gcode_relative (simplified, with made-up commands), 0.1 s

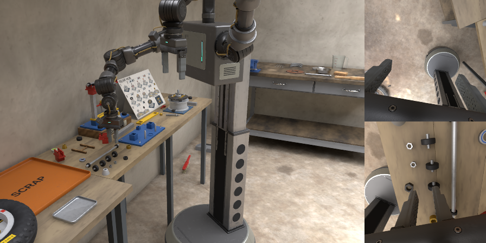R 533 -122 111, 0 0 -100, 68 -73 0, 25. L 448 374 541, 0 0 -100, 0 -100 0, 110. Base. Camera 992 1381 785, -47 -81 -35, -87 50 0

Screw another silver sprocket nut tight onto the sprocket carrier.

T1 G91 G1 X2.4 Y7.0 Z-18.3 A-0.2 B0.2 C0.8 S25.4
